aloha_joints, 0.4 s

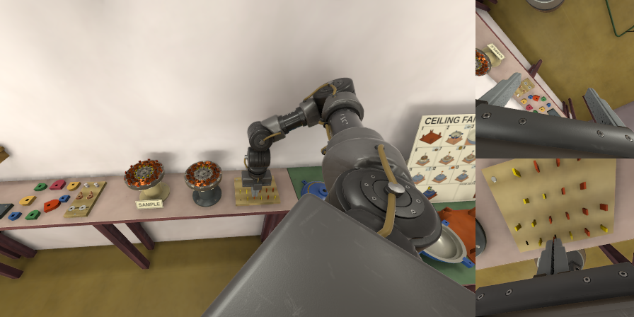R joints 90 67 -121 116 -61 -13 -1, 376 -442 61, 0 0 -100, -68 -74 0, 2. L joints 139 11 -138 68 -81 57 130, 583 246 498, 0 0 -100, 0 100 0, 110. Torso joints 791. Base. Head -46 43. Camera 108 -60 692, 51 -53 -68, -72 -69 0
[2.419, 0.184, -2.406, 1.179, -1.415, 0.986, 2.274, 1.00, 1.571, 1.163, -2.119, 2.027, -1.072, -0.232, -0.024, 0.01, 0.791, 0.000, 0.000, 0.000, -0.804, 0.752]

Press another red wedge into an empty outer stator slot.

[2.418, 0.183, -2.409, 1.176, -1.414, 0.988, 2.271, 1.00, 1.754, 1.127, -2.011, 2.115, -1.295, -0.076, 0.285, 0.00, 0.791, 0.000, 0.000, 0.000, -0.804, 0.752]
